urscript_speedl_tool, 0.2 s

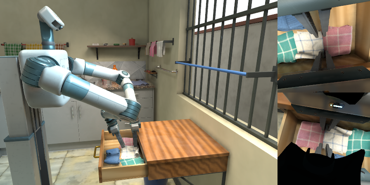R -114 630 1109, 36 93 6, 16 0 -99, 17. L -29 633 1124, 5 100 1, -16 0 99, 17. Base. Camera 1372, 0 23 97, 100 1 0

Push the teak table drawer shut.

speedl(in_tool([0.009, -0.012, -0.024, 0.00, 0.00, 0.00]), a=5) # right
rq_move(221) # right
speedl(in_tool([0.000, 0.012, -0.025, 0.00, 0.00, 0.00]), a=5) # left
rq_move(222) # left
set_base([0.000, 0.000, 0.00])
